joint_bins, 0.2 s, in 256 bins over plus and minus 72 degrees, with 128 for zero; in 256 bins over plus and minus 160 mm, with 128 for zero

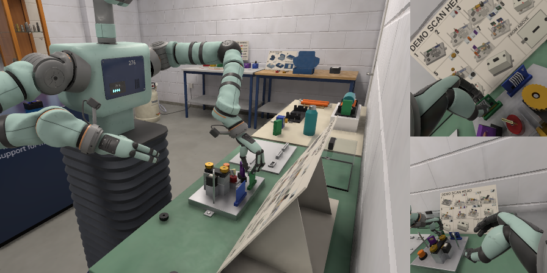R joints -6 75 -2 134 74 -35 83, 389 -234 212, 14 81 -57, 98 -17 0, 35, tips 13 15 104, 20 63 105, 6 63 105. L joints 94 33 -108 90 -146 60 -93, 545 41 81, 1 -5 -100, -100 -1 -1, 8, tips 13 -29 104, 17 -49 105, 4 -49 105. Torso joints 315. Base. Camera 803 -643 469, -49 80 -36, 85 52 -2

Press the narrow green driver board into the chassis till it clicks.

128 128 128 128 128 128 128 113 128 128 128 128 128 128 128 128 128 128 127 128 127 128 128 128 0 128 128 128 128 128 128 128 128 128 128 128 128 128
